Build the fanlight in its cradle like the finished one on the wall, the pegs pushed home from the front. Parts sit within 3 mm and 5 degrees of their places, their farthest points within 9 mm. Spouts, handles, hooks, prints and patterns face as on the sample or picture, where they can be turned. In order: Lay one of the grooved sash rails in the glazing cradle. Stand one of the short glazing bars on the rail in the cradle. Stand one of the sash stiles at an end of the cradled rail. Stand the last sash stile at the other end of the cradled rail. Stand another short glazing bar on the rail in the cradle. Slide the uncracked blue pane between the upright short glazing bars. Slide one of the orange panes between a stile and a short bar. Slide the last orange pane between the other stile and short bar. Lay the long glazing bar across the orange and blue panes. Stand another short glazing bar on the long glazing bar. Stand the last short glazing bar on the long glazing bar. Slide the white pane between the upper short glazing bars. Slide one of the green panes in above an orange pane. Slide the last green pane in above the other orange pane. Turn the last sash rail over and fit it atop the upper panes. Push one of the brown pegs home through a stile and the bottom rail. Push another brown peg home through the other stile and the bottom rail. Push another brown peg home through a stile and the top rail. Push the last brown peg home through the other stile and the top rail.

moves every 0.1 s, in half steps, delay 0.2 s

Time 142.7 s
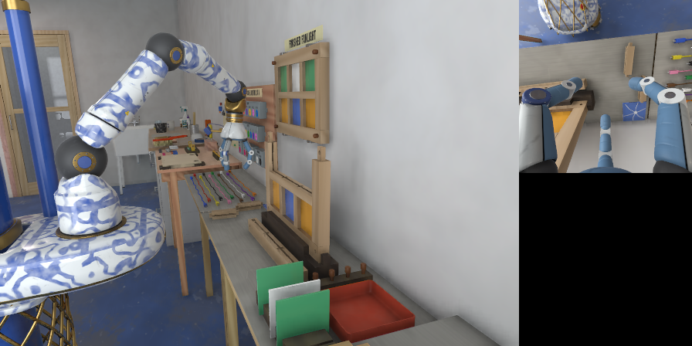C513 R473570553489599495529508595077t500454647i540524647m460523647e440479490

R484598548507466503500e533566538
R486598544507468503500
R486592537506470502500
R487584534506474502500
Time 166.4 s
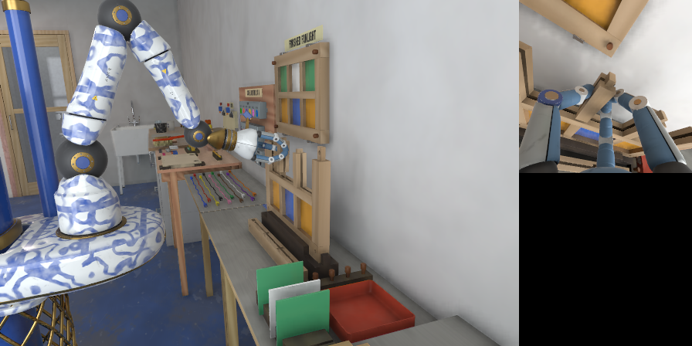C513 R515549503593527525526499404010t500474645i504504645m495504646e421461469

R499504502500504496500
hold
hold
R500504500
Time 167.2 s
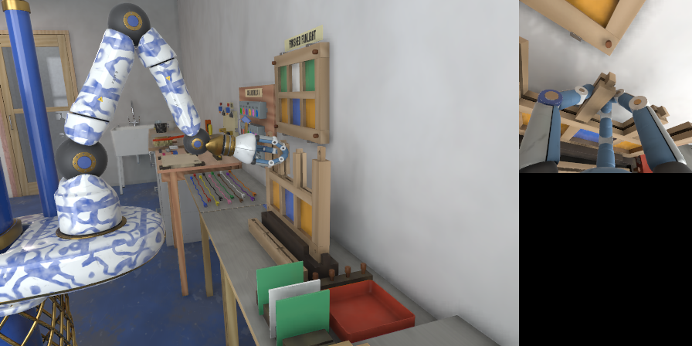C513 R515551503595522521522497403010t500474645i505504645m495504646e424464474

hold
hold
hold
R500508500
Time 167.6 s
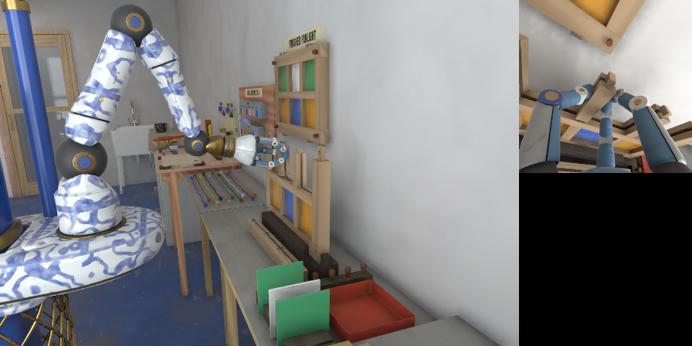C513 R515552503595522521522497403010t500474645i505504646m495504646e425464474

R500516500
R500520500
R500516500
R499508497
R500502496
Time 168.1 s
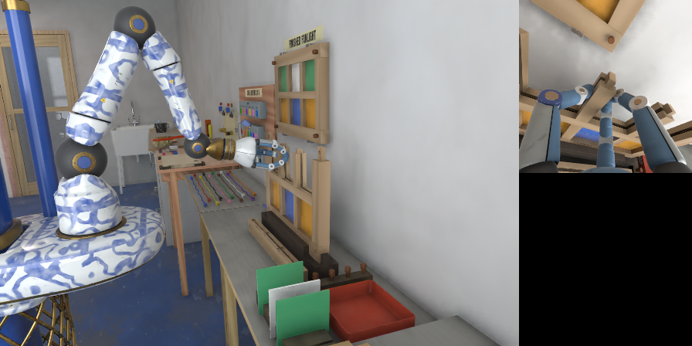C513 R515554503595521521522497403010t500474645i505504646m495504646e427465475

R501500496
R501502496499500502500
hold
hold
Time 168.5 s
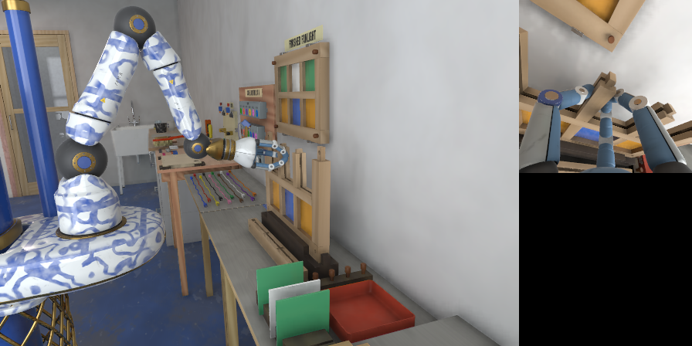C513 R515553503595522522523497403010t500474645i505504646m495504646e427465475

Rt500494500i498497495m502498495
Rt500491500i509504500m491504500
Rt500488500
Ri512507502m488506502
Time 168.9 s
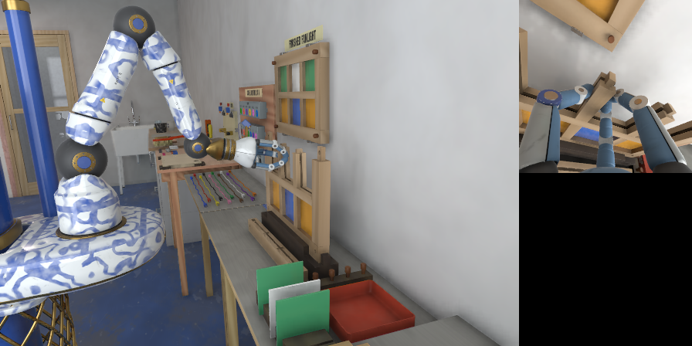C513 R515554503595522522523497403012t500471645i506503645m494504645e426465475

R500498500t500498501i508505502
Rt500502501
hold
Rt500502501
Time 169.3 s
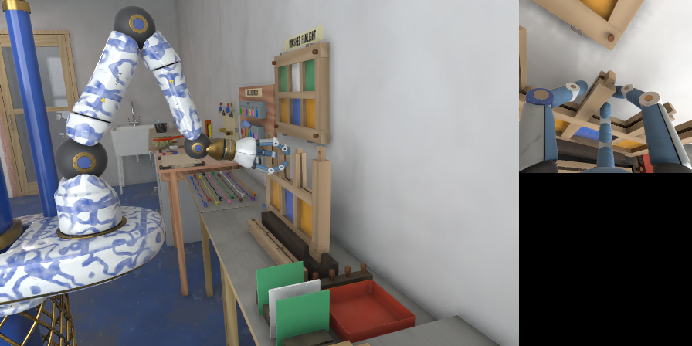C513 R515554503595522522523497403035t500463645i517510646m483510646e427465475

Rt500500501
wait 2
R494496498500500506500
R486492497498500512500
R477486493495500519500
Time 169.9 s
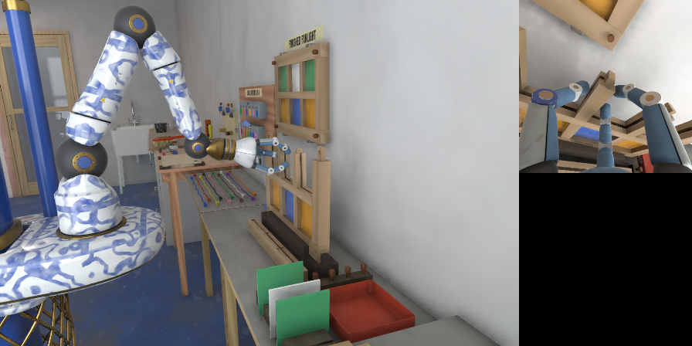C513 R515554503595523521523497403036t500464647i518510646m482510646e426465475

R471482491494500528500
R472480483493500531500
R476478474493500531500
R488474446493500536500
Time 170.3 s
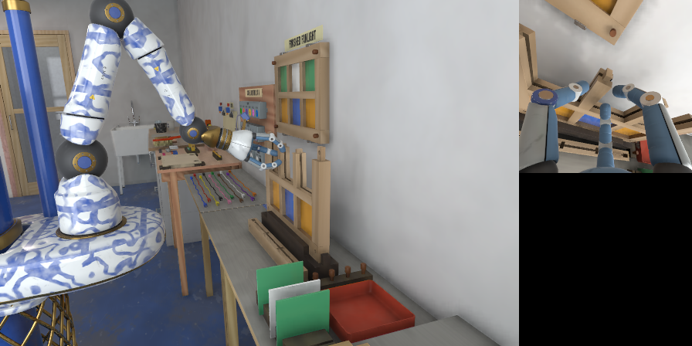C513 R509551500589541520523497403036t500464647i518510646m482510646e412458466

R499468416492498538500
R504468399492498538500
R504468393492498540500
R503468394492498540500
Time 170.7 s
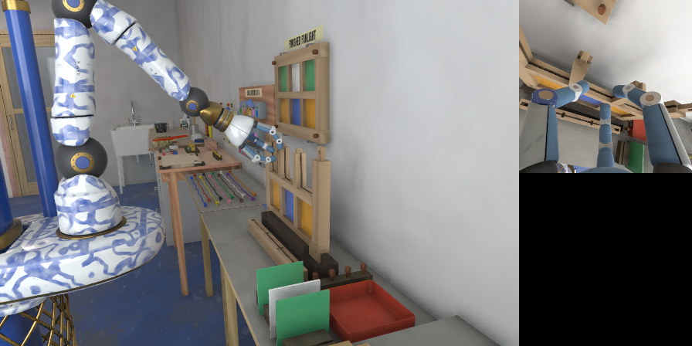C513 R508545485576563518524498403036t500464647i518510646m482510646e398455456

R501470389492500540500
R498470390492500538500
R497472392491498535500
R497478392492498533500
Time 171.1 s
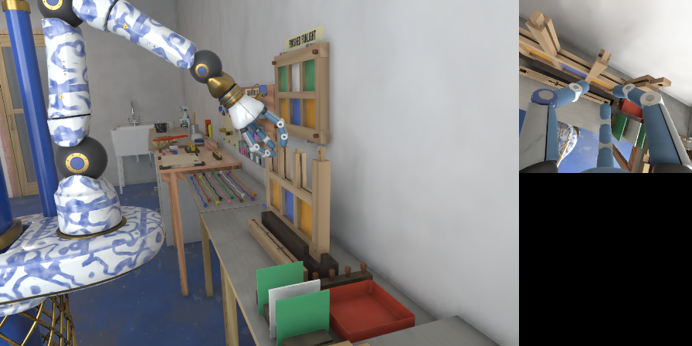C513 R507539465558580515526500403036t500464647i518510646m482510646e396455454

R497490394492500533500
R498516397493500531500e567510491
R503544401494498528500
R508566409495498524500
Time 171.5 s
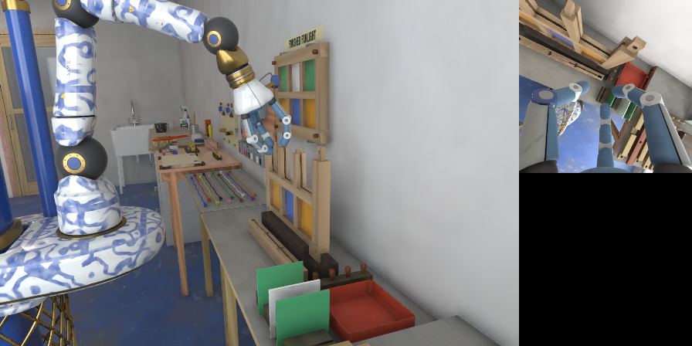C513 R506535442537592511527500404036t500464647i518510646m482510646e404456453

R509576418494500521500
R509582429493500519500
R511586431494500517500
R512588434496498516500
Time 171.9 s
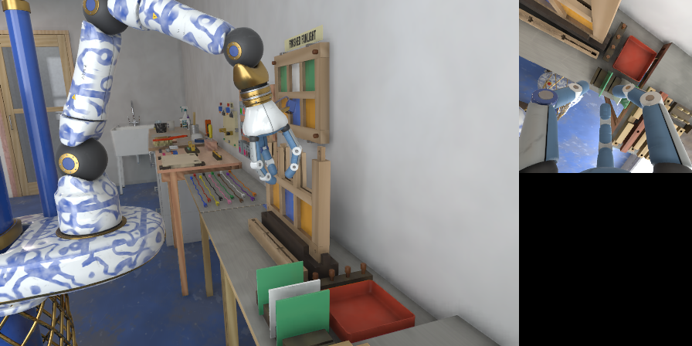C513 R507549423521598508528502404036t500464647i518510646m482510646e421460450

R511590436496498516500
R510592438497500514500
R512592440495500513500
R511588447496500511500
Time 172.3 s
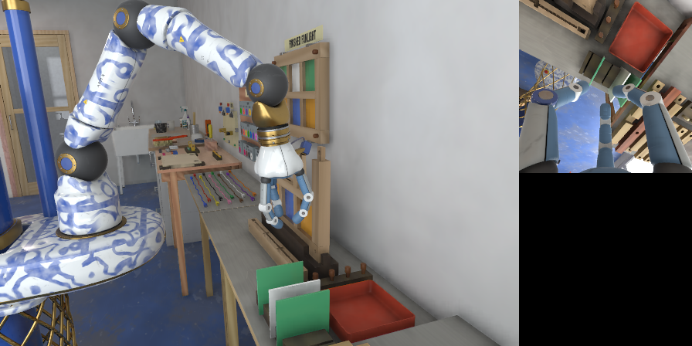C513 R509568410508600506529503404036t500464647i518510646m482510646e438469444

R510578455497500509500
R508558467497500507500
R506538479
R502518490
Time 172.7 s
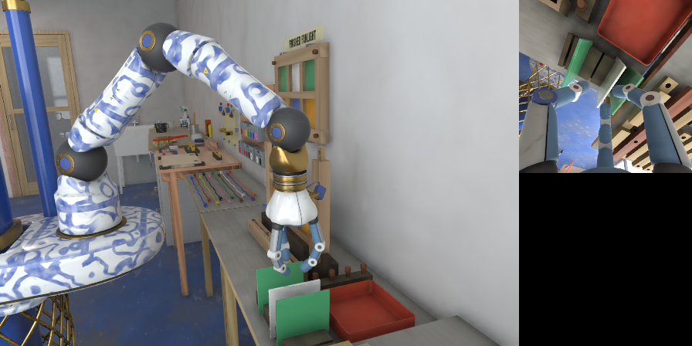C513 R511586399499600504529504404036t500464647i518510646m482510646e452482437

hold
hold
hold
R500498500499500502500t500517500i499499500m502499500
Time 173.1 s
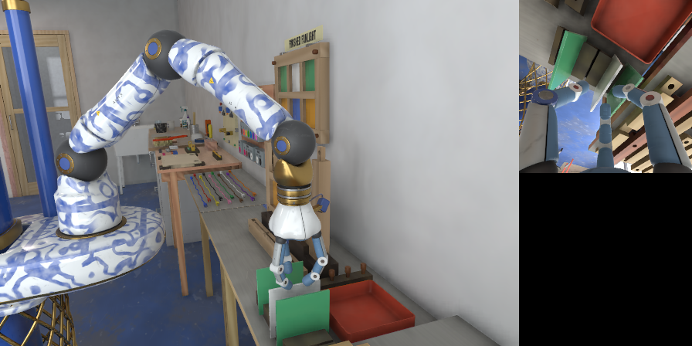C513 R511590397499600503529503404036t500464647i518510646m482510646e455486435

hold
hold
hold
Rt500501500
hold
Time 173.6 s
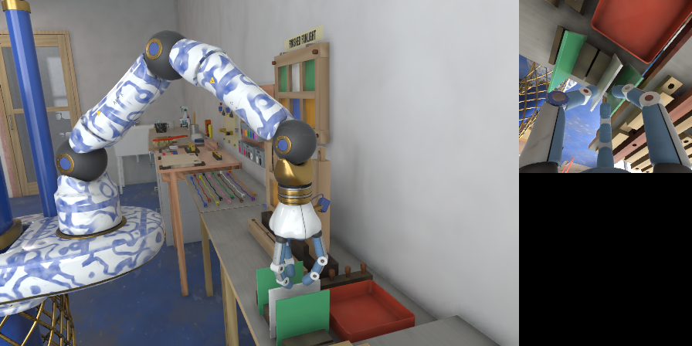C513 R511590397498600503528503404023t500480647i517510646m483509646e455486435

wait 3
R499512502498500499500
R499522502
R500526500498500499500
R500522500
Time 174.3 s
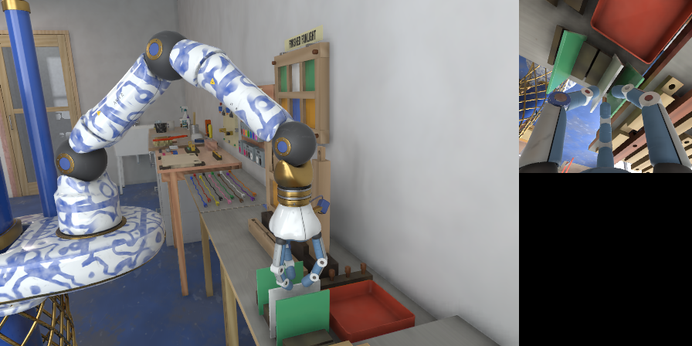C513 R511592397498600502529502404022t500481647i517510646m483509646e456486435

R500514500
hold
hold
hold
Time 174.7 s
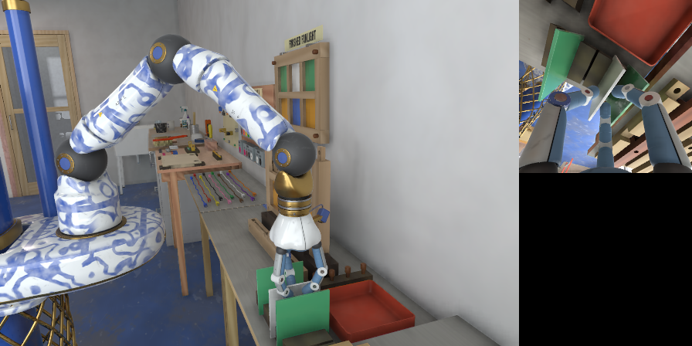C513 R511595397498600502529502404022t500481647i517510646m483509646e457488435

Rt500505500i496498500m504498500
R499498502
Rt500505500i496498500m504498500
R499500502t500505500i496498500m504498500
Rt500505500i496498500m504498500
Rt500505500i496497500m504498500
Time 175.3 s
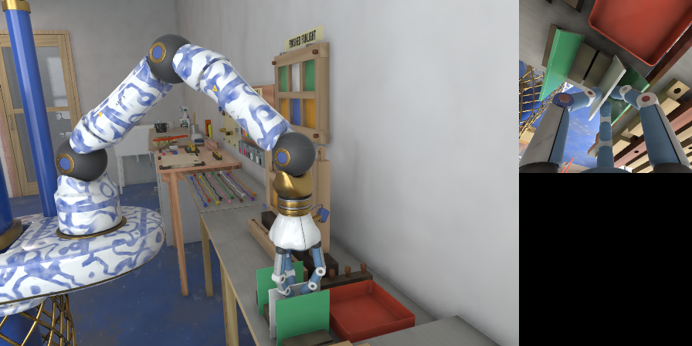C513 R511595397498600501529502404013t500486647i513508647m487507647e456488435

Rt500500499i495497500m505497500
Rt500499499i500500499
Ri500500499m506496499
Rt500502500i498498499m503498499
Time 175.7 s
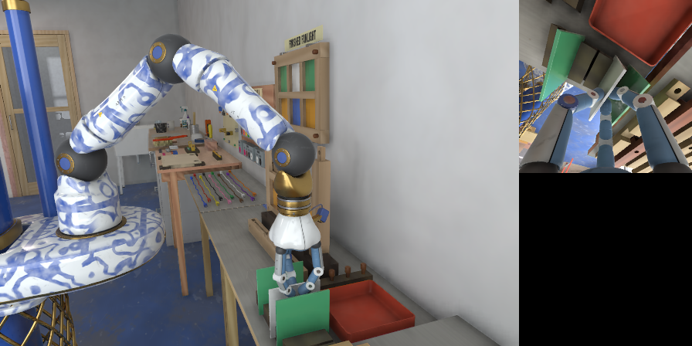C513 R511595397498600502529502404008t500488647i510506648m490506648e456488435

Rt500513494i483490491m515491490
Rt500524486i471483478m527484477
Rt500531478i466480467m534479465
Ri468481469
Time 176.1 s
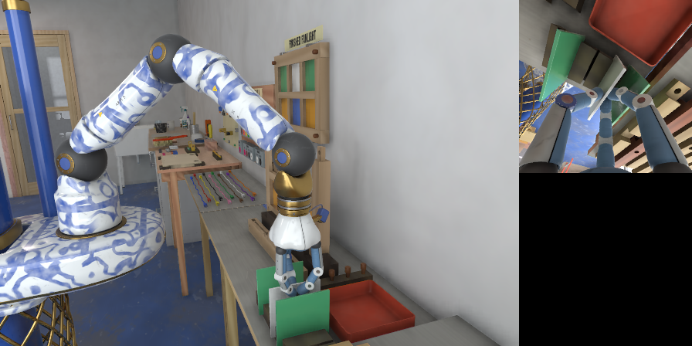C513 R511595397498600502529502404004t500488647i508505646m493505647e456488435

R500494500m532480467
R500478500i468480468
R499458502m532480468
R500434511500496500500
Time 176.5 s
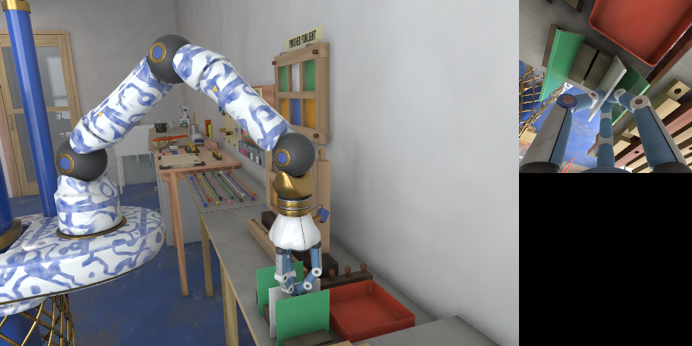C513 R511595397498600502529502404000t500490646i505504645m495504646e456487435

R501412520500490500500
R503402537500482500500
R504402553500474500500
R506402564500470500500m533480467
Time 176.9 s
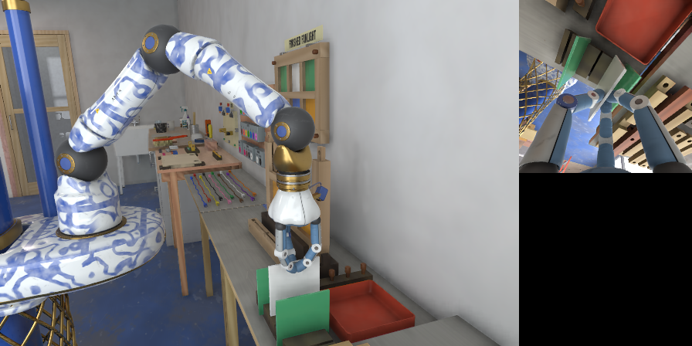C513 R511582399498600501532502405000t500490646i505504645m495504646e452481438

R505404566500470500500
R507404567500468500500
R509406567500468500500t500528480
R508408569499468502500
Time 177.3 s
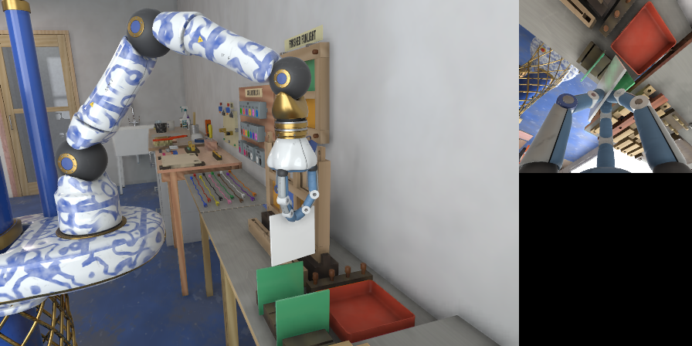C513 R512561412499600501550501414000t500490646i505504645m495504646e443473445

R507408573499466502500
R506410575502464501500
R508412576502464501500
R509420578500464500500
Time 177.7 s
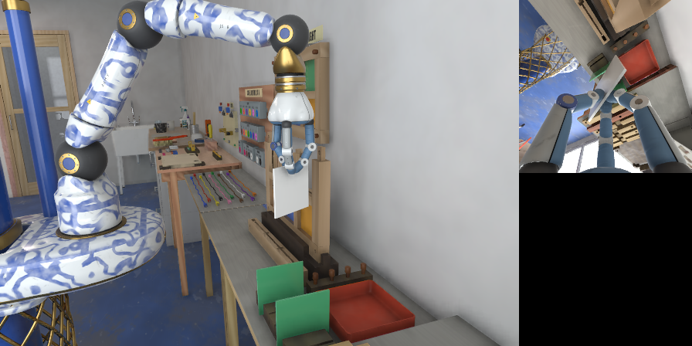C513 R514539428499600500572501431000t500490646i505504645m495504646e436467451

R509428584500460500500
R507438584500460500500
R507448584502460501500
R509462584502460501500
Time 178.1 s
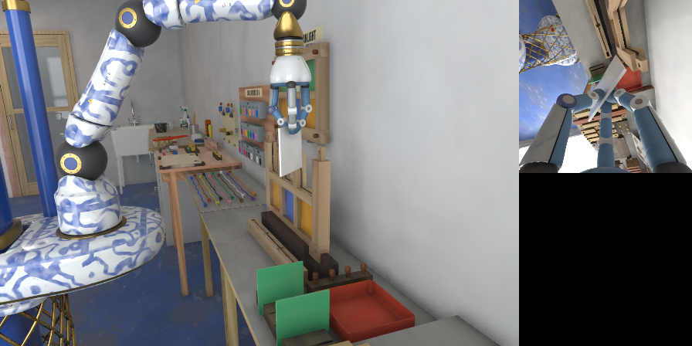C513 R516524443499600499587501450000t500490646i505504645m495504646e435467454

R509470584500460500500
R507478586500460500500
R507484586500460500500
R509490584502460501500
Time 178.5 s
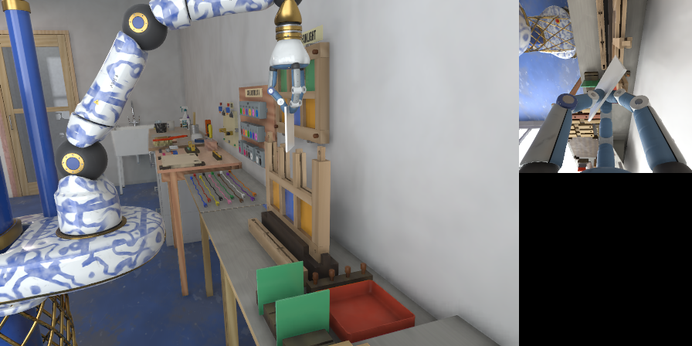C513 R517515461499600499597501478000t500490646i505504645m495504646e438468459

R510494583502462501500
R508498582500462500500
R507504579500462500500
R506520560500470500500
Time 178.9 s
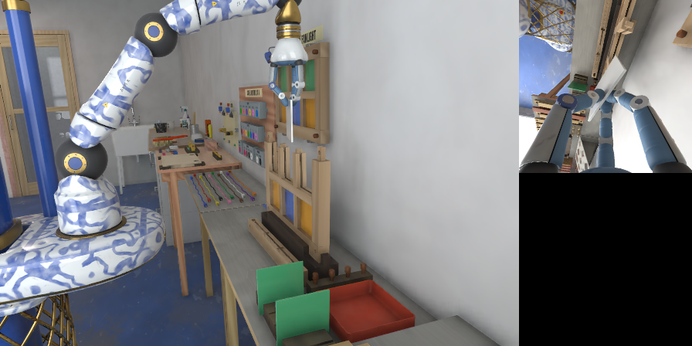C513 R519513479499600499600501507000t500490646i505504645m495504646e442472465

R503532537501482498500
R501524515
R499510504502498501500
hold
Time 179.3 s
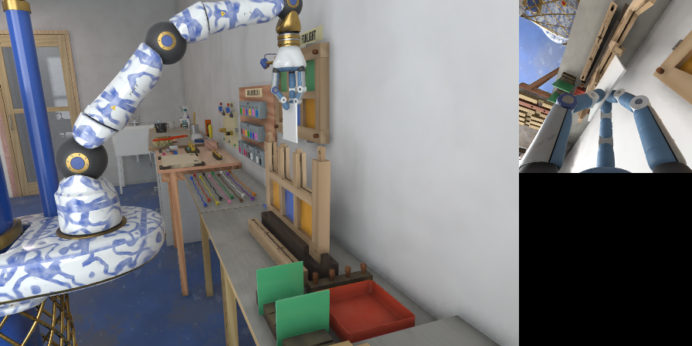C513 R520517493500600499596501529000t500490646i505504645m495504646e444474470

hold
R500498500
hold
R500500500
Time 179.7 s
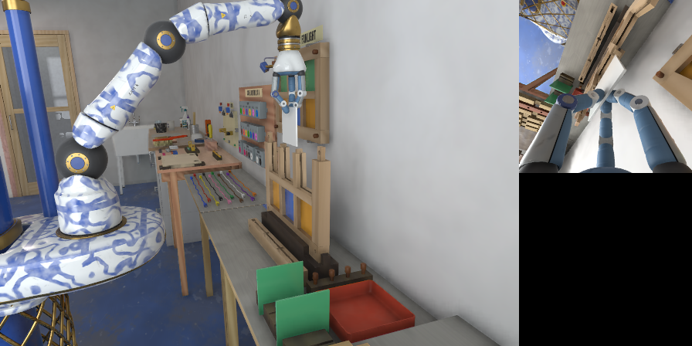C513 R520518493499600499596501529000t500490646i505504645m495504646e445475470

R501506498501500498500
R501512498503500499500
R501514498
R503514499
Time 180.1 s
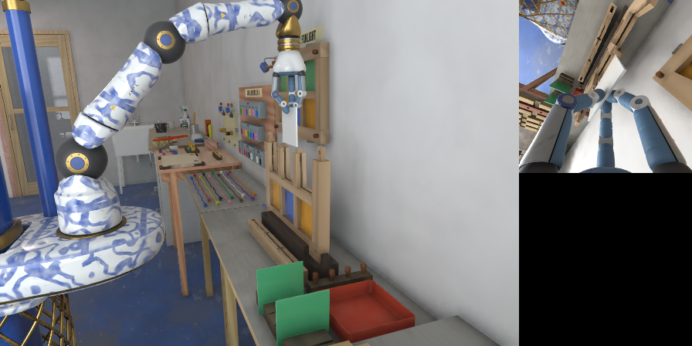C513 R520519493500600499596501529000t500490646i505504645m495504646e444474470

R500514500
R500512500
R500506500
hold
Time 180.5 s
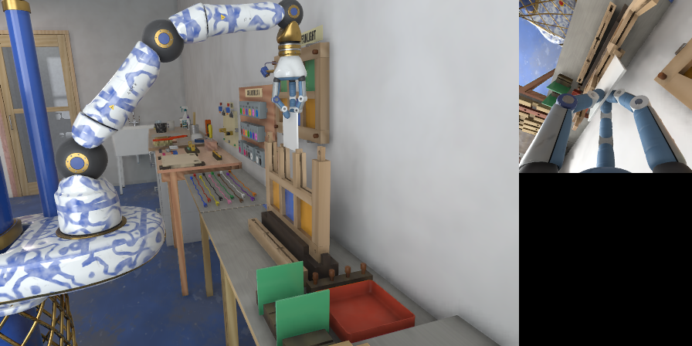C513 R520522493499600500596501529000t500490646i505504645m495504646e444474469

hold
R498518499
R500540500
R500560500
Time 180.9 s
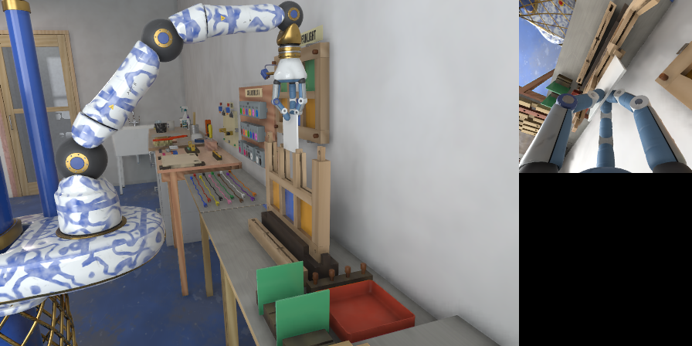C513 R520523493500600500596500529000t500490646i505504645m495504646e443473469

R500574500
R500574500498500499500
R500566500
R499546502
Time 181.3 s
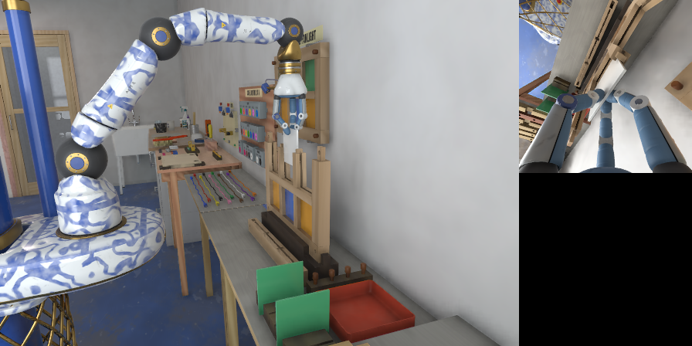C513 R520537493499600500596501529000t500490646i505504645m495504646e443473469

R500528500
R500514500
R500506500
R500502500
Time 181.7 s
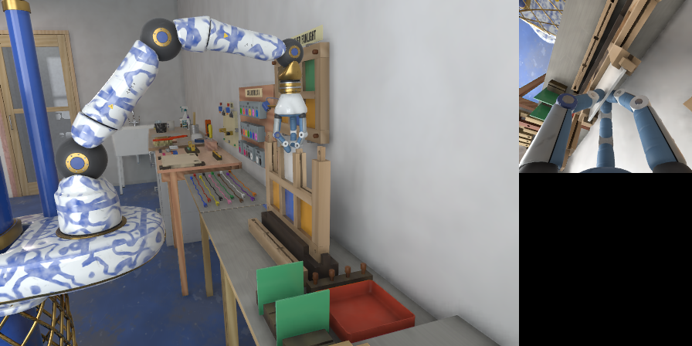C513 R520546493500600499596501529000t500490646i505504645m495504646e443473469

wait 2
Rt500515492i482489487m519488486
Rt500500501i499500500m501500500
Rt500499500i501500500m499500500
Rt500499500i501501500m499501500
Rt500499499i501500499m499500499
Rt500498499i502501499m498501499
Rt500494500i506503501m493503500
Rt500493500i507503501
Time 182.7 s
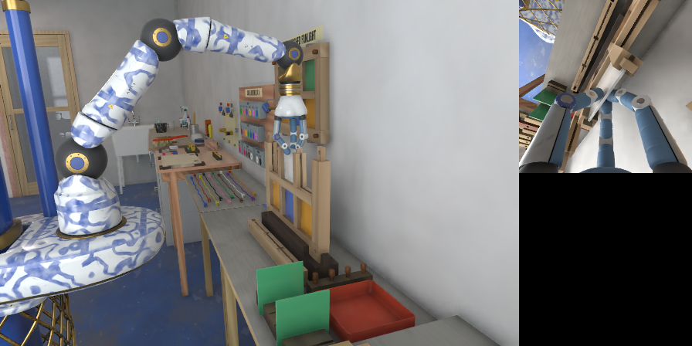C513 R520547493500600499596500529004t500488646i507506645m493506646e443473469

Rt500495501m494502501
Rt500500501
R500490500
R500476500i501500501
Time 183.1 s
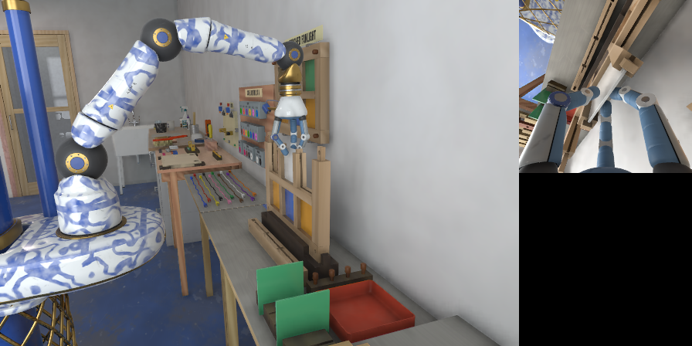C513 R520547493500600499596501529017t500481646i513508646m487508646e443473469

R497458509
R493444525
R489438547
R486440567
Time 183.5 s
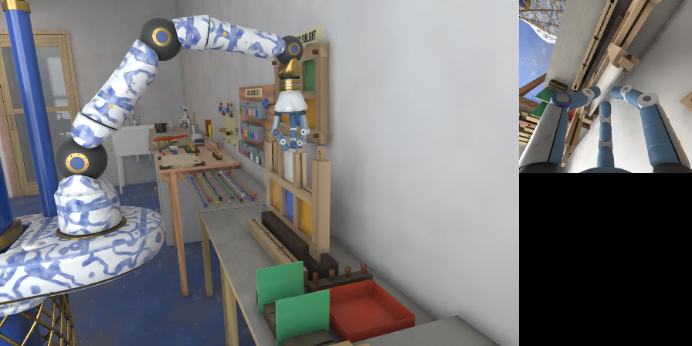C513 R520540494500600500596500529018t500483647i515509647m486508646e442473470

R484450584
R481462591502500501500
R480482595
R479504597
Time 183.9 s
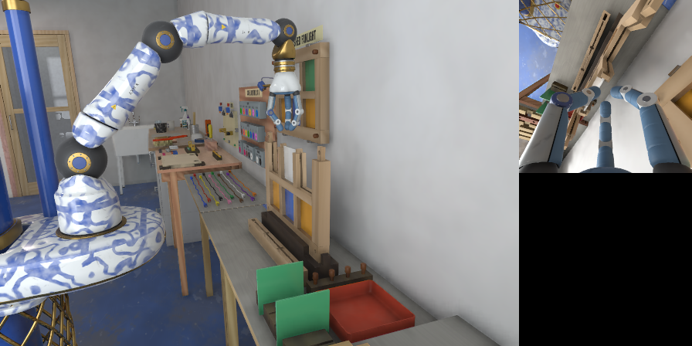C513 R517530506500600499596500529018t500483647i515509647m486508646e443475475

R481522591502498501500
R483532581
R486530561502500501500
R491522541
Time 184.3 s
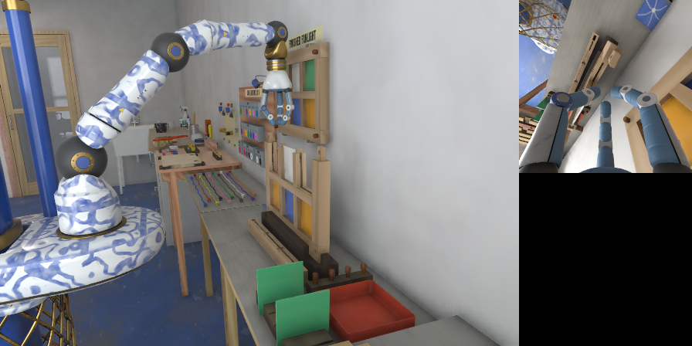C513 R512530529500600500595500530018t500483647i515509647m486508646e445481486

R496512522
R498504510
hold
hold
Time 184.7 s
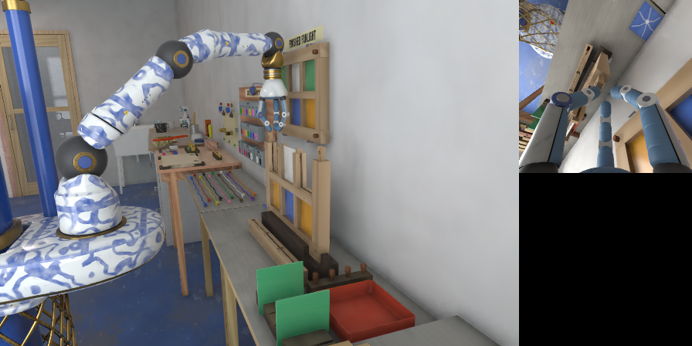C513 R511534536499600500596500529018t500483647i515509647m486508646e445483489

hold
Rt500485499i503502499m496502500
hold
Rt500483500i503501500
Rt500484500
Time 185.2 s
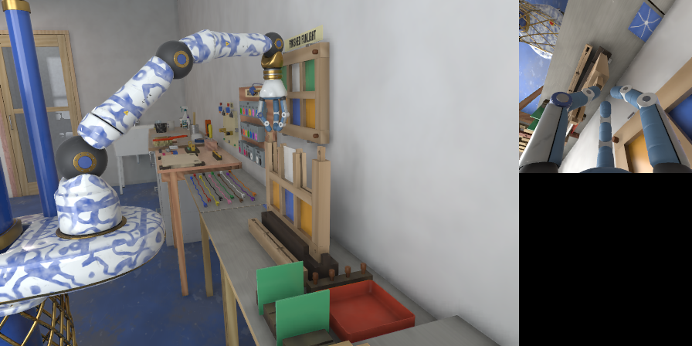C513 R511534537499600501596500529024t500476647i516509646m484509646e445483489

hold
Rt500493500
hold
hold
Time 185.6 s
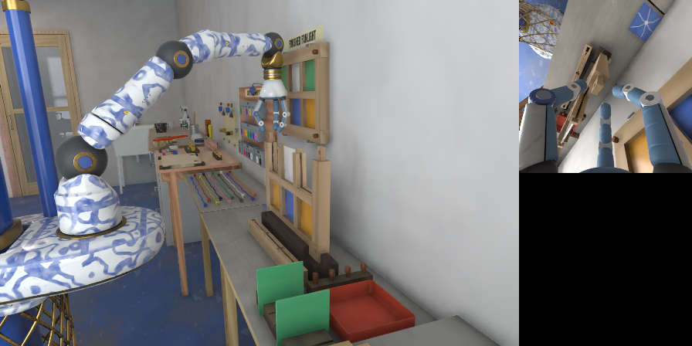C513 R511534537499600501596500529039t500459647i518510647m482510646e445483489

hold
R498514499499498502500
R498530499
R500544500502498501500
R500546500
